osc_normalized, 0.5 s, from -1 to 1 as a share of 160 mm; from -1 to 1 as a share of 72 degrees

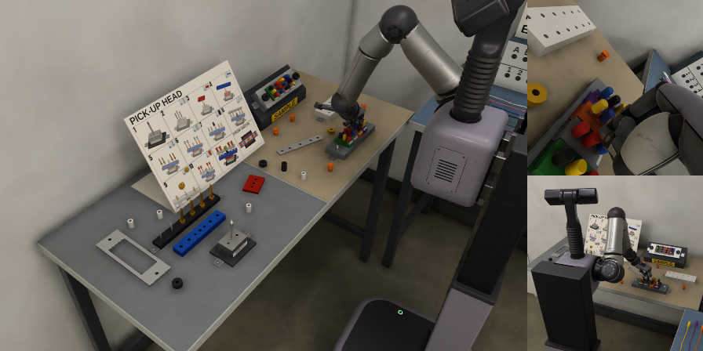R 403 -247 919, 3 -14 -99, -9 -99 13, 0, tips 18 37 68, 14 42 105, 5 37 62, -8 34 56. Base. Camera -48 1015 1833, 40 -64 -65, -85 -53 0

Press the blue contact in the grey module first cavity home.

[-0.068, 0.007, -0.078, 0.000, 0.000, 0.000, 1.00, 0.000, 0.000, 0.000, 0.001, -0.014, -0.006, 0.000, 0.000, 0.000, 0.000, 0.000, 0.000, 0.000, 0.000, 0.000]
